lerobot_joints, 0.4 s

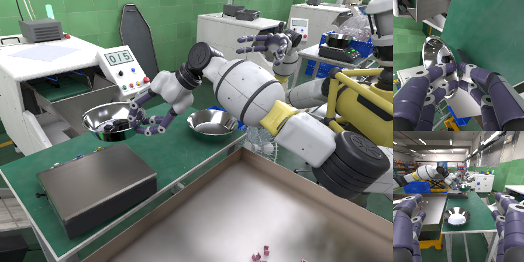R joints 19 54 51 142 103 -74 101, 472 -432 347, 77 64 -7, 64 -77 2, 202, tips 29 -117 235, 29 116 235, -29 116 235, -29 -116 235. L joints 109 14 -83 65 -107 73 -140, 1030 40 201, 64 -16 -75, -73 18 -66, 1, tips 30 10 233, 29 -16 232, -29 -12 234, -29 12 233. Torso joints 339. Camera 921 859 680, -10 -84 -53, -100 9 5
{"right_j1.pos": 19.1, "right_j2.pos": 54.0, "right_j3.pos": 51.0, "right_j4.pos": 142.4, "right_j5.pos": 103.4, "right_j6.pos": -74.0, "right_j7.pos": 100.5, "right_grip.pos": 100, "right_thumb_x.pos": 29.5, "right_thumb_y.pos": -116.6, "right_thumb_z.pos": 234.6, "right_index_x.pos": 29.5, "right_index_y.pos": 116.4, "right_index_z.pos": 234.7, "right_middle_x.pos": -29.5, "right_middle_y.pos": 116.4, "right_middle_z.pos": 234.7, "right_ring_x.pos": -29.5, "right_ring_y.pos": -116.4, "right_ring_z.pos": 234.7, "left_j1.pos": 108.5, "left_j2.pos": 13.5, "left_j3.pos": -83.1, "left_j4.pos": 65.4, "left_j5.pos": -106.9, "left_j6.pos": 73.2, "left_j7.pos": -139.5, "left_grip.pos": 0, "left_thumb_x.pos": 29.9, "left_thumb_y.pos": 10.0, "left_thumb_z.pos": 232.7, "left_index_x.pos": 29.5, "left_index_y.pos": -16.3, "left_index_z.pos": 232.4, "left_middle_x.pos": -29.5, "left_middle_y.pos": -12.4, "left_middle_z.pos": 233.9, "left_ring_x.pos": -29.5, "left_ring_y.pos": 11.6, "left_ring_z.pos": 233.4, "t1.pos": 339.1}

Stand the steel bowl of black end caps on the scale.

{"right_j1.pos": 19.0, "right_j2.pos": 54.1, "right_j3.pos": 51.0, "right_j4.pos": 142.5, "right_j5.pos": 103.3, "right_j6.pos": -74.1, "right_j7.pos": 100.6, "right_grip.pos": 100, "right_thumb_x.pos": 29.5, "right_thumb_y.pos": -116.6, "right_thumb_z.pos": 234.7, "right_index_x.pos": 29.5, "right_index_y.pos": 116.3, "right_index_z.pos": 234.7, "right_middle_x.pos": -29.5, "right_middle_y.pos": 116.3, "right_middle_z.pos": 234.7, "right_ring_x.pos": -29.5, "right_ring_y.pos": -116.3, "right_ring_z.pos": 234.7, "left_j1.pos": 108.0, "left_j2.pos": 20.2, "left_j3.pos": -82.8, "left_j4.pos": 68.1, "left_j5.pos": -108.4, "left_j6.pos": 75.1, "left_j7.pos": -138.5, "left_grip.pos": 0, "left_thumb_x.pos": 29.8, "left_thumb_y.pos": -0.3, "left_thumb_z.pos": 228.2, "left_index_x.pos": 29.5, "left_index_y.pos": -0.7, "left_index_z.pos": 225.7, "left_middle_x.pos": -29.5, "left_middle_y.pos": 9.8, "left_middle_z.pos": 223.6, "left_ring_x.pos": -29.5, "left_ring_y.pos": -8.7, "left_ring_z.pos": 224.1, "t1.pos": 340.2}
